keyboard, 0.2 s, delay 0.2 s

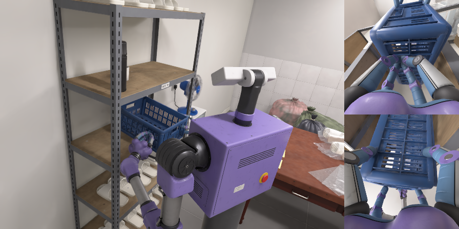R 130 748 1395, -97 -19 -11, -8 77 -63, 163, tips 0 -97 177, 88 -5 178, -5 86 179, -79 0 179. L -66 711 1200, 28 -15 95, 56 83 -3, 0, tips 0 7 178, 8 -3 179, -1 -12 181, -9 -2 180. Camera 1764, 4 42 91, 99 -10 0

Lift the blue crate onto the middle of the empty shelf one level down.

R> a29 w30 k1 l2 x15 L> a27 f2 w28 k1 q5 l2
